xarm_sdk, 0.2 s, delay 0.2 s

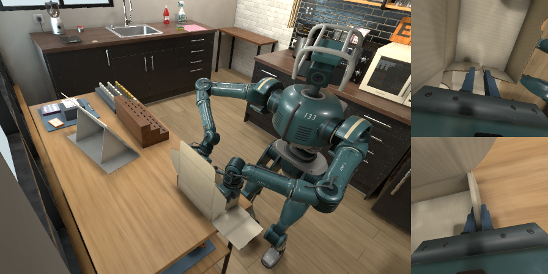R 499 -222 40, 57 1 -82, 2 -100 0, 9. L 488 11 75, 0 -9 -100, -100 -2 0, 21. Base. Camera 992 423 875, -53 -60 -60, -78 62 7
right.set_servo_cartesian([498.5, -222.1, 40.3, -179.9, -34.8, 1.2])
right.set_gripper_position(69)
left.set_servo_cartesian([488.5, 11.3, 75.1, -179.8, -5.0, -89.0])
left.set_gripper_position(162)
base.move(0.0, 0.0, 0.0)

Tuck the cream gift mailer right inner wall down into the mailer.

right.set_servo_cartesian([498.3, -224.1, 17.4, -179.4, -34.4, 1.1])
right.set_gripper_position(56)
left.set_servo_cartesian([487.1, 13.5, 63.2, -181.0, -4.5, -88.7])
left.set_gripper_position(167)
base.move(0.0, -0.1, 0.0)
